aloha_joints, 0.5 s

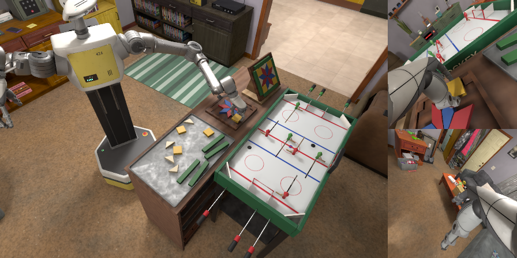R joints 90 115 -55 134 -85 89 -113, 376 -367 437, -1 0 -100, 91 -42 0, 104, tips 9 -10 133, 25 112 135, 7 113 135, -11 113 131. L joints 0 69 -10 92 45 -48 38, 546 682 48, 1 1 -100, -92 -39 -2, 29, tips 13 -20 134, 17 -81 136, 7 -48 69, -11 -45 62. Torso joints 746. Base. Camera 1293 -21 1129, -56 30 -77, 46 89 0
[-0.003, 1.203, -0.183, 1.601, 0.793, -0.846, 0.671, 0.28, 0.013, -0.020, 0.134, 0.017, -0.081, 0.136, 0.007, -0.048, 0.069, -0.011, -0.045, 0.062, 1.574, 2.006, -0.952, 2.340, -1.487, 1.560, -1.965, 1.00, 0.009, -0.010, 0.133, 0.025, 0.112, 0.135, 0.007, 0.113, 0.135, -0.011, 0.113, 0.131, 0.746, 0.000, 0.000, 0.000]

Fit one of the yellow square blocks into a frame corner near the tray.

[0.002, 1.184, -0.194, 1.580, 0.779, -0.831, 0.664, 0.13, 0.014, -0.027, 0.133, 0.017, -0.074, 0.135, 0.007, -0.048, 0.070, -0.011, -0.045, 0.063, 1.574, 2.003, -0.952, 2.339, -1.488, 1.562, -1.963, 1.00, 0.009, -0.010, 0.133, 0.025, 0.112, 0.135, 0.007, 0.113, 0.135, -0.011, 0.113, 0.131, 0.746, 0.000, 0.000, 0.000]
